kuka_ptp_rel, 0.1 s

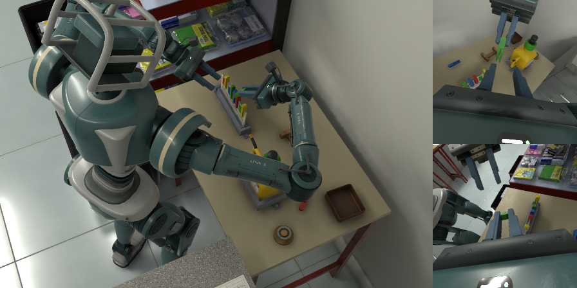R joints 62 71 -69 106 -46 64 -72, 406 -189 293, -6 84 -55, 100 5 -3, 15. L joints 78 34 -91 122 -117 29 16, 374 -90 302, 15 -86 -49, -99 -17 -1, 36. Torso joints 457. Base. Camera -467 -661 1596, 43 29 -86, 57 -82 1

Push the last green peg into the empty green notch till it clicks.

R: PTP_REL {A1 1.08, A2 -0.79, A3 -1.22, A4 0.92, A5 -4.38, A6 -1.60, A7 5.49}
R: GRIP(0.0)
L: PTP_REL {A1 -0.01, A2 -0.01, A3 0.01, A4 0.02, A5 -0.05, A6 0.03, A7 0.04}
